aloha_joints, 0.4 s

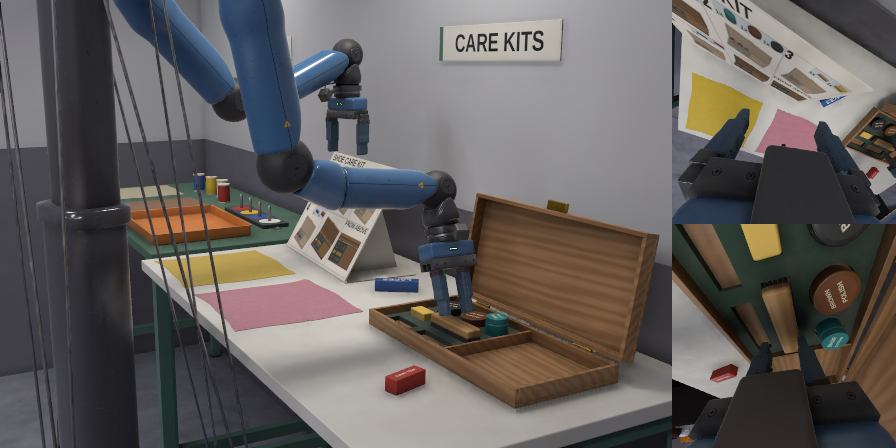R joints 14 4 81 -20 -86 -85, 419 -381 72, -10 -33 -94, 95 -30 0, 38. L joints -8 36 78 0 -114 8, 623 138 312, 0 0 -100, 0 -100 0, 94. Torso joints 845. Base. Camera -696 -1292 525, 65 73 -20, 74 -67 0
[-0.143, 0.632, 1.364, 0.000, -1.996, 0.143, 1.00, 0.251, 0.065, 1.408, -0.350, -1.498, -1.490, 0.41, 0.845, 0.000, 0.000, 0.000]

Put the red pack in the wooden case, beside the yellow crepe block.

[-0.143, 0.632, 1.364, 0.000, -1.996, 0.143, 1.00, 0.344, 0.000, 1.531, -0.337, -1.616, -1.330, 0.41, 0.845, 0.000, 0.000, 0.000]
